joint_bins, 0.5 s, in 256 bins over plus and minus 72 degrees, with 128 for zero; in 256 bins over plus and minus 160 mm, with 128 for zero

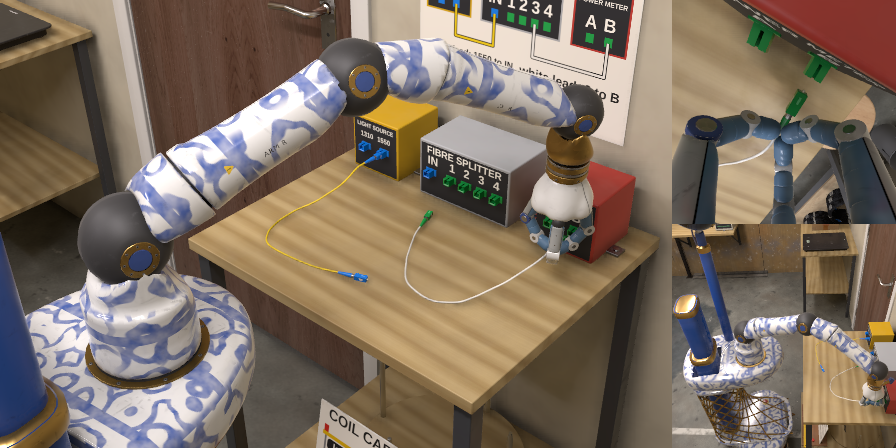R joints 26 61 -18 55 24 66 56, 590 -327 47, 7 7 -100, -19 -98 -8, 3, tips 0 -12 132, 3 4 133, -9 5 131. Torso joints 501. Base. Camera -520 -758 868, 67 51 -55, 58 -81 -4

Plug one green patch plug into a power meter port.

128 130 129 124 129 127 129 0 128 128 128 128 128 128 128 128 128 128 128 128 128
